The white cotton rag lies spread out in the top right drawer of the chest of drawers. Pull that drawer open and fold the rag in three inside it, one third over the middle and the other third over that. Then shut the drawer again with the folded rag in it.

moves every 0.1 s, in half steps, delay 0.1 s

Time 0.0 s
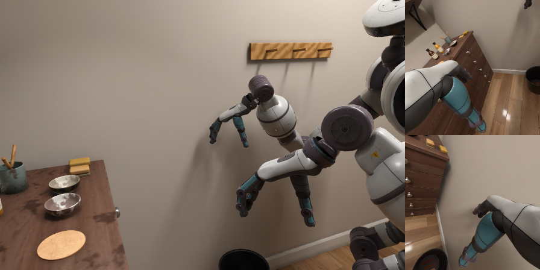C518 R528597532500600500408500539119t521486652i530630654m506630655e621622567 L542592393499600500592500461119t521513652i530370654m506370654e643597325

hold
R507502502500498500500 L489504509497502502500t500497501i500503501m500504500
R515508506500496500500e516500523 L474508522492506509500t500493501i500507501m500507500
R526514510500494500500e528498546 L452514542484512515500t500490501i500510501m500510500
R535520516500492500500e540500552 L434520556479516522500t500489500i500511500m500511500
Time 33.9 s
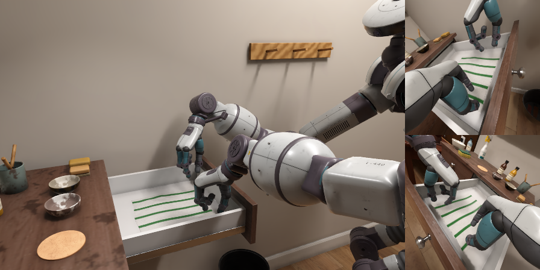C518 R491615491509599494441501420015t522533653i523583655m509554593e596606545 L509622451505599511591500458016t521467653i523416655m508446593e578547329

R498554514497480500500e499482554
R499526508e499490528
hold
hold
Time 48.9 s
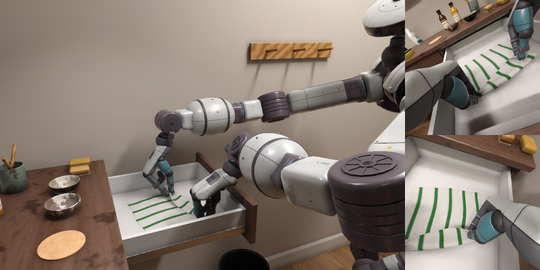C518 R468627486544589489410543488000t521546654i525565655m509556579e573562539 L503629449495599511591500541000t522455654i527436655m509446581e563553344

L489478496
L484476492m500498499
L480482490
L480486490
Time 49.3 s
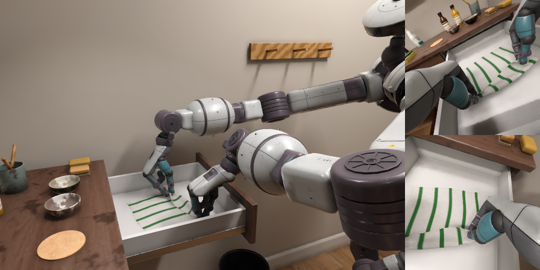C518 R468627486544589489410543488000t521546654i525565655m509556579e573562539 L500625447495599511591500541000t522455654i527436655m509444579e563552343

L484492492
L492496496503500500500
hold
hold
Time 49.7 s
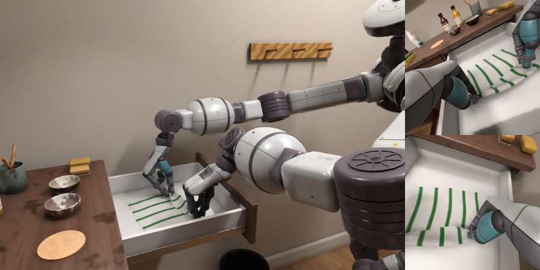C518 R468627486544589489410543488000t521546654i525565655m509556579e573562539 L498624446495599512591500541000t522455654i527436655m509444579e564551342

L500500500
hold
R495498496498500504500 L495502496
R488496494496500508500e500496510 L491504495
R483496491493500511500e500494513 L487508493
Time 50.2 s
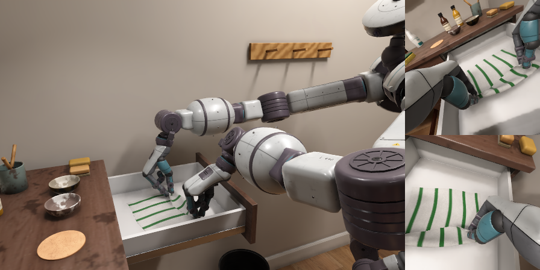C518 R467627485542590488409540487000t521546654i525565655m509556579e573562540 L497624446495599512591500541000t522455654i527436655m509444579e564551342

R483496491493500511500e500494513 L487512493
R485500491493500511500e502498516 L488514491
R486502495495500509500e501498512 L491512495
R492502499 L495508496
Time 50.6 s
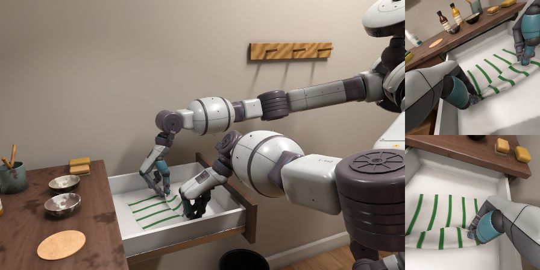C518 R464627483535592484407533486000t521546654i525565655m509556579e573561542 L495626445495599512591499541000t522455654i527436655m509444579e564552342

L497504500
L499500498498500501500
L500500500
hold
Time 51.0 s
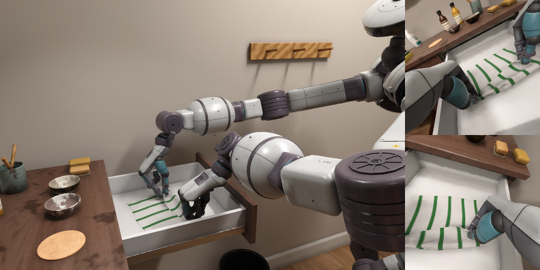C518 R463627483535592483407533486000t521546654i525565655m509556579e573561542 L494627444495599511591500541000t522455654i527436655m509444579e564552342

hold
Rt502515495i503485494m500500501 Lt501485495i501514494m500500501
Rt501506498i501496498m500499506 Lt500495497i499502498m500501506
Rt501497499i499510501m500499511 Lt500506499i497489500m499501510
Rt500493500i497513501m500501509 Lt500510500i497481501m499499509
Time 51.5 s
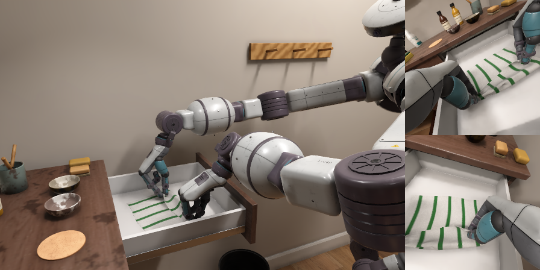C518 R463627483535592483407533486000t521547653i525566655m509555582e573561542 L494627444495599511591500541000t521454653i525434655m509445582e564552342

Rt500492500i498511499m500501508 Lt500511501i497484500m500500507
Ri499505499m500500505 Lt500506501i499492500m500501505
Rt500498500 Lt500502500
Rm500499501 Li500501500
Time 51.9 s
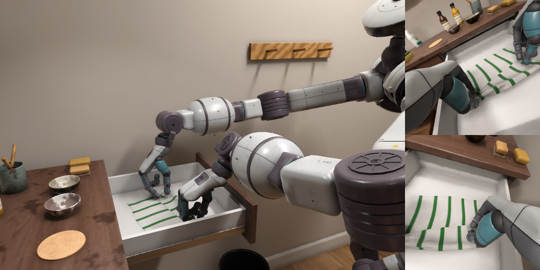C518 R463627483535592483407533486006t521539653i524577655m509555592e573561542 L494627444495599511591500541012t521465653i523419655m509445592e564552342

hold
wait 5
R502500499t500496500i499504500 L500488503t500497500i501504500
R504498499t500492500i499507500e501492512 L499478506500498500500t500496500i501505500
R507498499t500492500i499508500e499488516 L499476511500494500500t500496500i501505500
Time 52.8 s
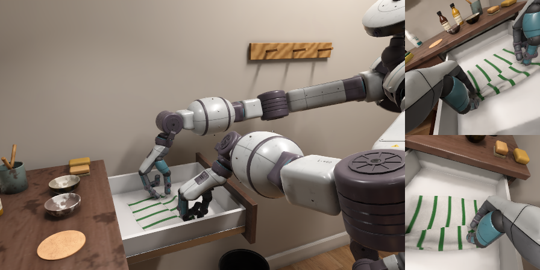C518 R463627483535592483407533486011t521536653i523580655m509555593e573561543 L494625445495599511591500541008t522462653i524422655m508446593e564551342

R507496502e501488517 L501486514499492498500t500496500i500505500
R506498501e503494513 L501494512499492498500t500496500i500505500
R505500504 Lt500496500i500505500
Lt500496500
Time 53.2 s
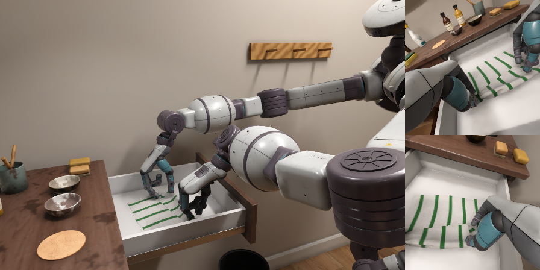C518 R465626483535592483407532486018t521531653i523585655m509555593e574559546 L494623447495599511589500545000t522457653i524428655m508446593e562552345

R503500500 Lt500499499i501503499
Lt500495499i501507498m500500498
Lt500499500i500499500m500500501
Lt500498500i500502500m500500499
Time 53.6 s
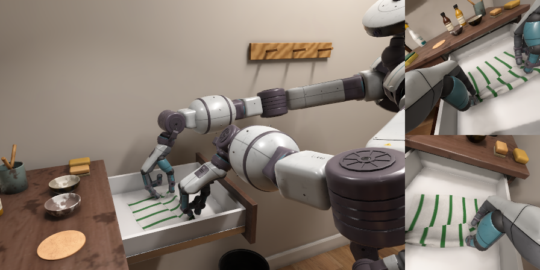C518 R465626483535592483407533486018t521531653i523585655m509555593e574559546 L494623447495599511589500545000t522454652i525433654m508446592e561552345

Re503512498 L500500500t500495498i501505498m500500497
Re505526494 Lt501492497i502509497
Re507538487 Lt499501501i499496501m500500502
Re509542483
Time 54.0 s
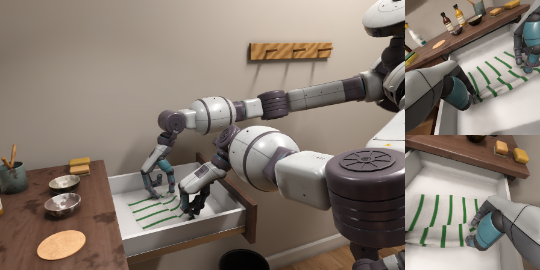C518 R465626483535592483407532486018t521531653i523585655m509555593e574564545 L494623447495599511589500545000t522452652i525434654m508446590e561552345

R498500501e510542477
Re510542474
Re511540471
Re511540469
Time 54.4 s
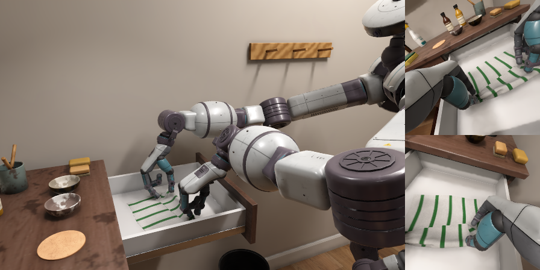C518 R465626483535592483407532485018t521531653i523585655m509555593e576572540 L494623447495599511589500545000t521454653i524430655m508446593e561552345

Re510534470
Re510530467
R500500500e510528464
Re511528459
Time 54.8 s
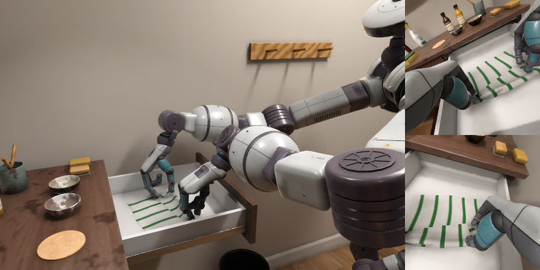C518 R465626483535592483407532485018t521531653i523585655m509555593e578578534 L494623447495599511589500545000t521454653i524430655m508446593e561552345

Re510526457
Re509522455
R500502500e508518458
Re506510472
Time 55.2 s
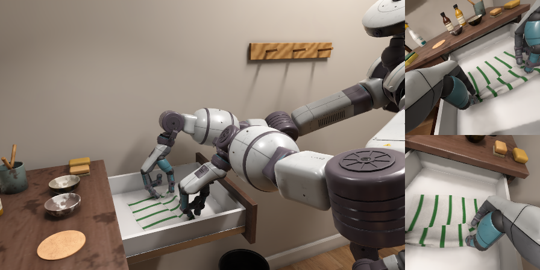C518 R465626483535592483407532485018t521531653i523585655m509555593e580583525 L494623447495599511589500545000t521454653i524430655m508446593e561552345

hold
R500498500
hold
hold
R500500500500502503500 L500502500
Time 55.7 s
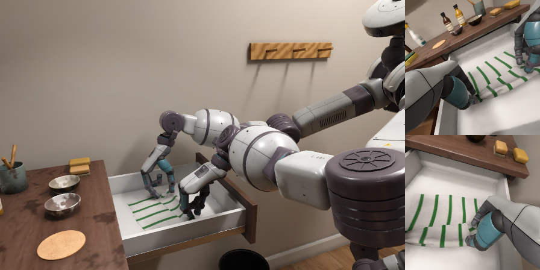C518 R465626483535592483407533485018t521531653i523585655m509555593e580584524 L494623447495599511589500545000t521454653i524430655m508446593e561552345

R501500502503502513500e516532523 L501512502
R504500505502500526500e532558548 L501524502
R506502505502498542500e548580582 L501528502
R509504505504498550500e557578603 L500524500
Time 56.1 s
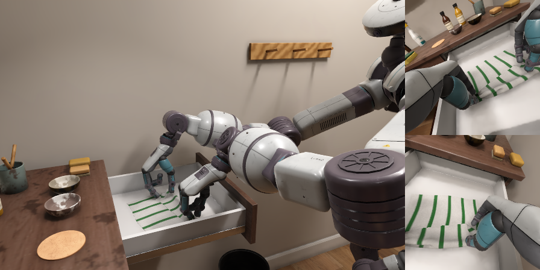C518 R465626484523596485403521486018t521531653i523585655m509555593e585593532 L494626447495599511589500545000t521454653i524430655m508446593e561553345

R503506500503498543500e543550591
R489502499500498530500e518510562 L500502500
R470502498498498514500e492478532 L500500500
R460502501e477456516
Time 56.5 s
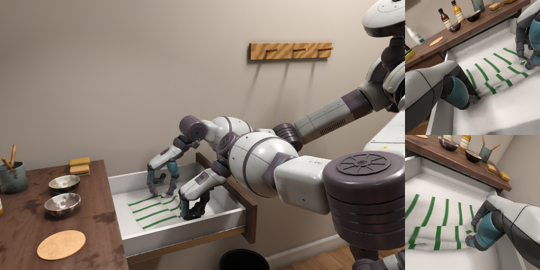C518 R463627484497599487401496485018t521531653i523585655m509555593e590598546 L494628447495599511589500545000t521454653i524430655m508446593e561554345

R454500500e467444503
R454498500e468442497
R459486499e468440497
R462476499e470438498
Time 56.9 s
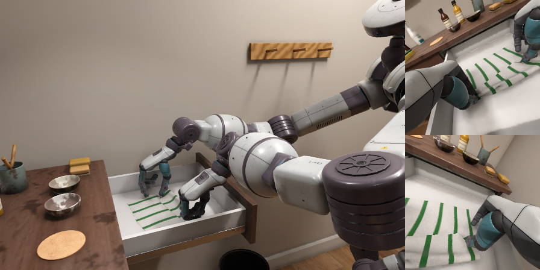C518 R454627484497599487401495485018t521531653i523585655m509555593e583586546 L494628447495599511589500545000t521454653i524430655m508446593e561554345

R468468502e474442502
R480470500e479452506
R490480500e491472507
hold
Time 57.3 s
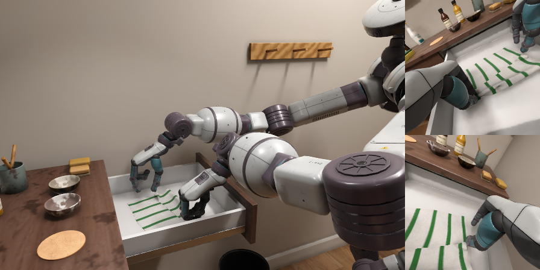C518 R449622484497599487401495485018t521531653i523585655m509555593e579576546 L494628447495599511589500545000t521454653i524430655m508446593e561554345

R500498500
R500500500
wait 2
L501504502
L500506503
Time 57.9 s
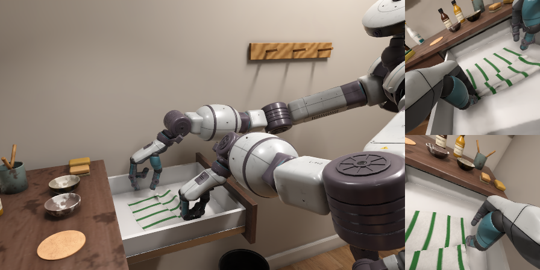C518 R448621484497599486401495485018t521531653i523585655m509555593e579576546 L494628447495599511589500545000t521454653i524430655m508446593e561554345

L498508501
hold
hold
hold
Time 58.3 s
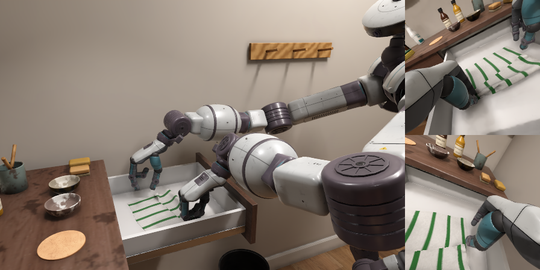C518 R448621484497599486401495485018t521531653i523585655m509555593e579576546 L494629447494599511589500545000t521454653i524430655m508446593e561554346

L500504500502500499500t500504500i499495500
L496506498504500495500t501509500i499491500
L495506496504500492500t500512500i498486500
L492506496t500509500i498484500
Lt500504500i498485501
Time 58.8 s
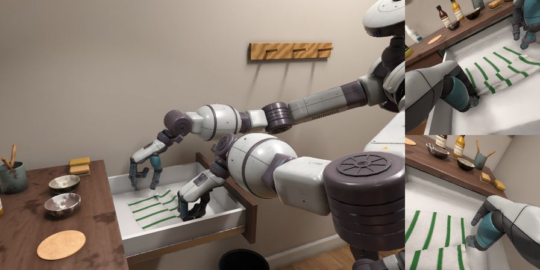C518 R449621484497599486401495485018t521531653i523585655m509555593e579576546 L494629447498599513589496545008t521463653i524424654m508446593e561554345

L495506496i498488501
L495506496
L494508495
L494508495i499496502
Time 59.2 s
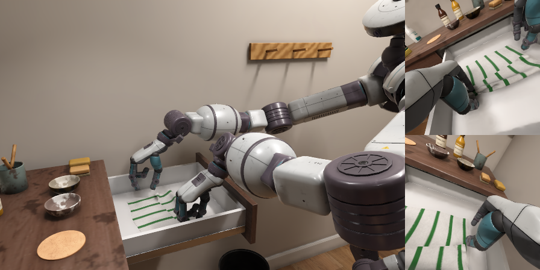C518 R449621484497599486401495485018t521531653i523585655m509555593e579576546 L493629447498599513589496545015t521465653i523415654m508446593e561554345

L494508495
L495508496i499497502
Li500497501
hold
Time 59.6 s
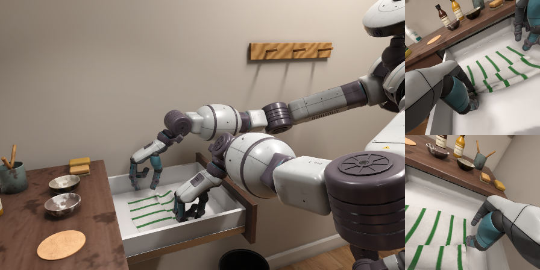C518 R449621484497599486401495485018t521531653i523585655m509555593e579576546 L492629446497599513589497545014t521465653i523416655m508446593e561554345

Li500497501
hold
L498500501500502500500t500498500i500499501
L499494498500506500500t500495500i500504500
L498488497500512500500i501507500
L496482495498510501500t500495500i501508499
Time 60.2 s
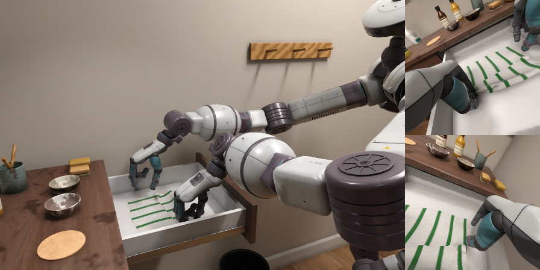C518 R448621484497599486401495485018t521531653i523585655m509555593e579576546 L492628446498599512591497542008t522462653i523420655m508446593e562553344

L496480495498504504500t500496500i501507500
L496486495498500504500t500496500i501506500
L497496492498500504500t499496500i500505500
L497502492498500504500t500499500i500502500
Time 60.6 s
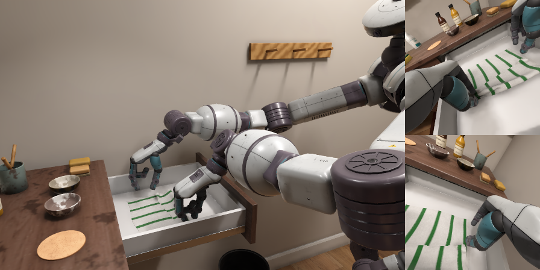C518 R448621484497599486401495485018t521531653i523585655m509555593e579576546 L491625445495599511592500540000t522457653i524428655m508446593e563552343

L497504492498500504500t500495498i500506498m500500498
L492506493t500499500i500501500m500500499
L489512493t500499500i500502500
L491516495t500496499i500504499m500500499
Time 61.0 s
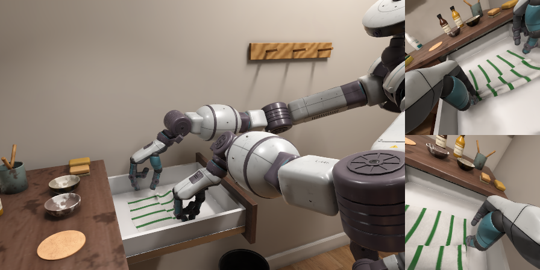C518 R448621484497599486401495485018t521531653i523585655m509555593e579576546 L489626443493599510592502540000t521455653i524430655m508446592e564553343

L496518498t500499500i500499500m500500501
L500516500
L500514500t500502501
L500510500
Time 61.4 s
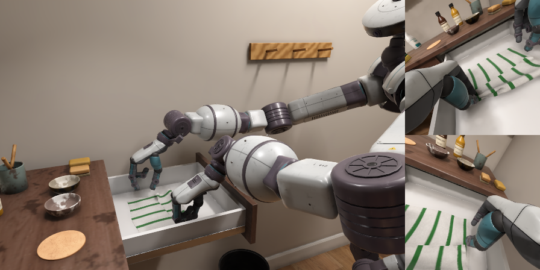C518 R448621484497599486401495485018t521531653i523585655m509555593e579576546 L489629443493599510592502540000t522453653i524430655m508446593e564554343

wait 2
Lt500502501
hold
L499508498t500507501i499494500
L496508498t500512501i499489500
L495506496t500515500i498487500
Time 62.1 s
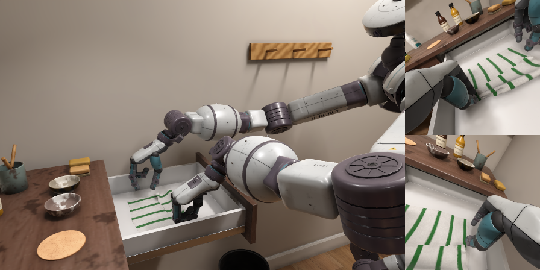C518 R449621484497599486401495485018t521531653i523585655m509555593e579576546 L489629443493599510592502540000t522454653i524428654m508446593e564554343

L493508498t499515501i498489501
L495508496t500513501i499493501
L495506496t499504501i499496500
Lt500495500i500502499m500500499
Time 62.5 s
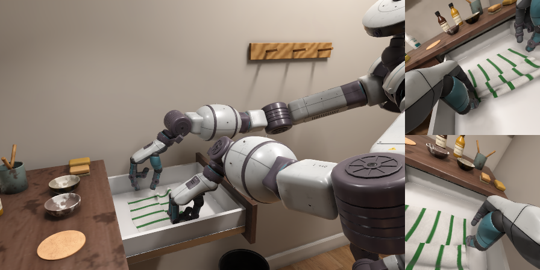C518 R449621484497599486401495485018t521531653i523585655m509555593e579576546 L487629442493599510592502540012t522465653i523419655m508446593e564554343

Lt500489498i501508498m500501496
L499508498t501484496i502514497
Lt501487497m500500496
Lm500500496
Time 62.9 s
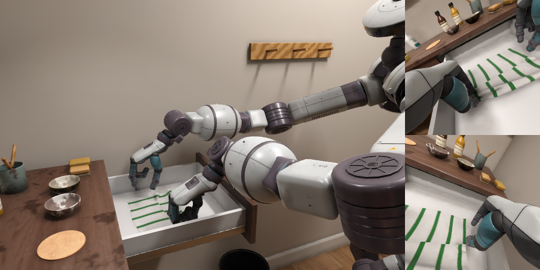C518 R448621484497599486401495485018t521531653i523585655m509555593e579576546 L487630442494599510592502540000t522454651i524427653m509447589e564554343

Lt500497500i500503500m500500496
R499500498t500501500i500499500 Lt500500501i500500501m500500496
R487508490500494497500t500502500e488478479 L497500500502500499500t500501501i500499501m500500496
R470516478501488494500t501506499i501495499m500500498e474452447 L497498500504500495500t500501501m500500496
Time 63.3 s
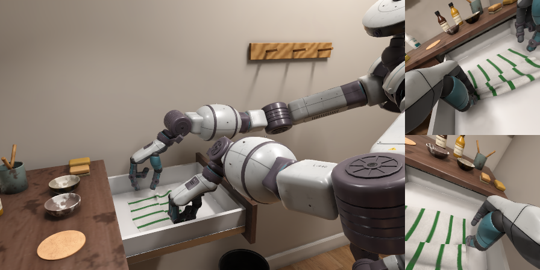C518 R448621484497599486401495485018t521531653i523585655m509555593e578575545 L487629442493599510592502540000t521454652i524427653m509446585e564554343

R462526471502484493500t500501500i500499500m500500501e466440420 L496494498505500491500i499499501m500499498
R465534474502484493500t500503500i500497500m499500500e472442405 L499492498504500489500t500501501i499498501m500499501
R479534486502490496500t500498501i500502501m500500501e482462425 L500492500m500500504
R491528495i500501500e494482459 Lm500500505
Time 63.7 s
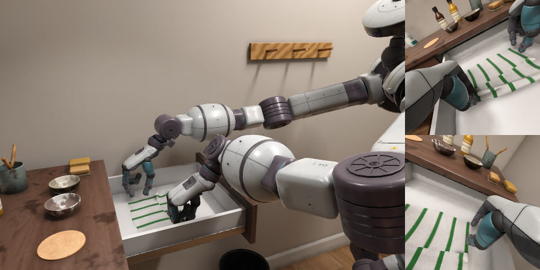C518 R442627479503599487403500474013t521535653i523582655m508554593e573564528 L487628442499599513592496540000t521455653i524425655m509445583e564553343

R498520501t500498500i500501500 Lt500504500m500500504
Lt500507500i499497500m500500503
Lt500507500m500500503
Lm500500503
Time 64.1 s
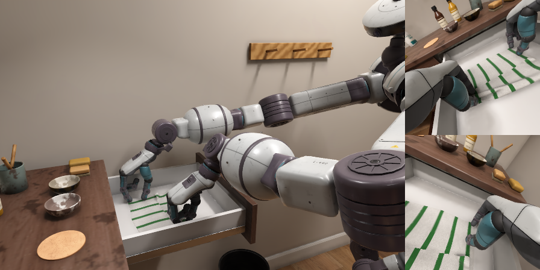C518 R441629479503599488403500474015t521533653i523583655m509554593e573563527 L487628442499599513591496540005t521460653i523423655m509446588e564552343

R500506500 Li500498500m500500503
R500502500 Li500499500m500500503
Ri499500500
Lm500500502
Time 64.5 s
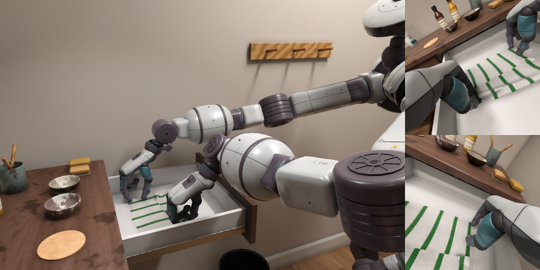C518 R441629479503599488403500474015t521533653i523583655m509554593e573563527 L487628442499599513592495540009t521463653i523421655m509446591e564553343

Rt500499500
hold
Lt500502500i499498500
L499502498
R500504500 L495502496i500498500
R500506500 L488502494
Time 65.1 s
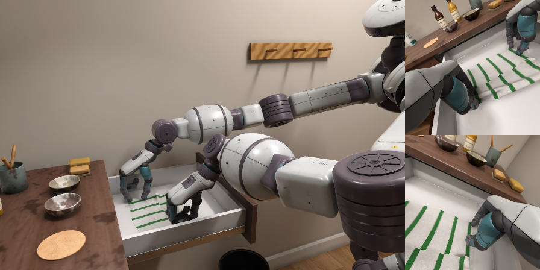C518 R441629479503599488403500474016t521533653i523583655m509554593e573563527 L487628442499599513592495540011t521464653i523419655m509446593e564553343

Ri500501501 L481500492
Rt500500501 L477502490
L477502490
Ri499501500 L485502494
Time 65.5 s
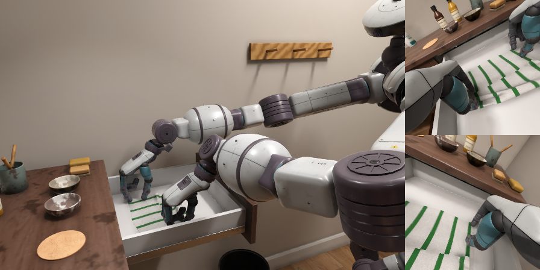C518 R441629479503599488403500474015t521533654i523583655m509554593e573563527 L483628440499599513592495540012t521465653i523419655m509446593e563553343

Rt500499500i499502500
L498500501
hold
R498506501
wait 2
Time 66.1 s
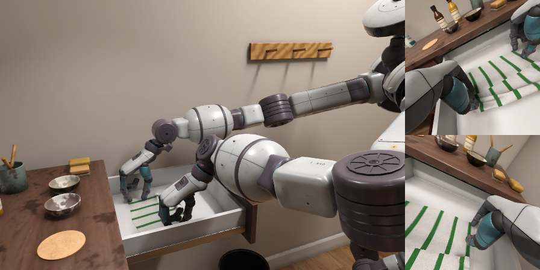C518 R441629479503599488403500474016t521533653i523583655m509554593e573563526 L482628440499599513592496540012t521465653i523419655m509446593e563553343

Ri499502500 L498502501496500508500
L496502498494498515500
L489504496495500514500
L478504492
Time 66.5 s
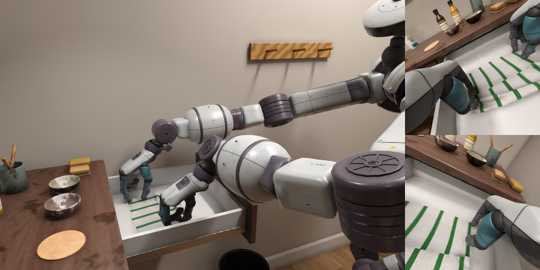C518 R441629479503599488403500474016t521533653i523583655m509554593e572563526 L481628440493599510591502541012t521465653i523419655m509446593e563553343

L473502491
L471500492
L481500495
hold
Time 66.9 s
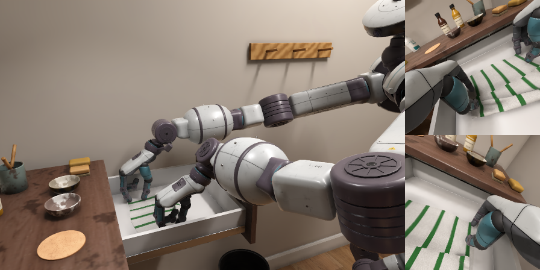C518 R441629479503599488403500474016t521533653i523583655m509554593e573563526 L476628438492599510592503540012t521465653i523419655m509446593e563554344

hold
hold
L496484498500496500500t500503500i499498500
L488468494499488498500
L470466488500470497500e477494523
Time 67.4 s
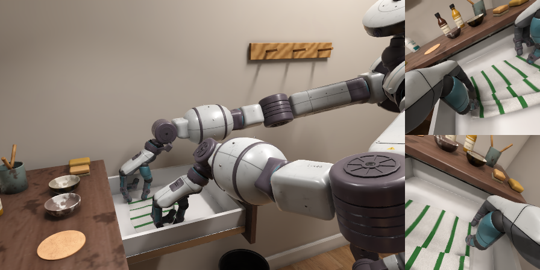C518 R441629479503599488403500474016t521533653i523583655m509554593e572563526 L475627438492599510591504542014t521466653i523418655m509446593e562553344

L455480481500452497500i500499500e463504541
L447492478500444497500e458512550
L450496478500444497500e461516551
L461498482500456497500e469512542
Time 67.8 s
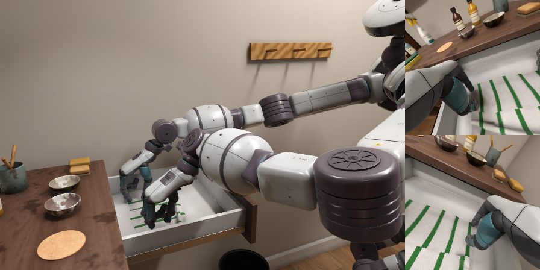C518 R441629479503599488403500474016t521533653i523583655m509554593e572563526 L467623434491599508574501568016t521468653i523417655m509446593e555555352

R500506500i500502500 L474498490500470500500
L488500494
hold
hold
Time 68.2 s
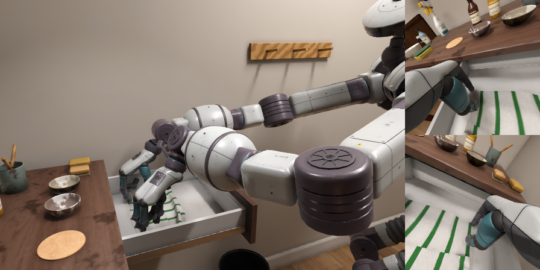C518 R441629479503599488403500474016t522533653i523584655m509554593e572563526 L462622432490599507560500580016t521468653i523417655m509446593e553556356

Ri499501500 L500502500499500498500
hold
hold
L499508498500508500500
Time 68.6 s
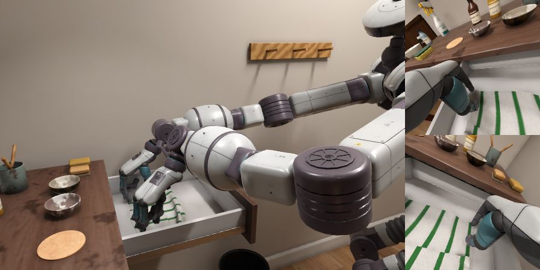C518 R441629479503599488403500474016t521533653i523584655m509554593e572563526 L462622432491599507560500580016t521468653i523417655m509446593e552556357

L498514497500520500500
Rt500499500i499500500 L501524494502528499500
L501530494503530500500
L500532497503522500500
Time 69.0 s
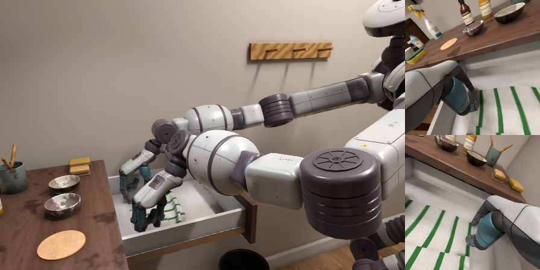C518 R441629479503599488403500474016t521533653i523584655m509554593e572563526 L463626431492599508572500569016t521468653i523417655m509446593e556556352

L499526498
L498516501
hold
L500504500500500500500
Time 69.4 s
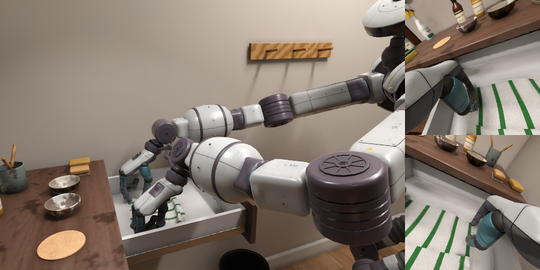C518 R441629479503599488403500474016t521533653i523584655m509554593e572563526 L463629431492599509575500566016t521468653i523417655m509446593e557557351

hold
hold
R501506502t500503500i500497500 L501504502t500497500i500503500
R504508502t500505500i500496500 L502506503t501495500i501505500
R507508502i501495500 L504508505
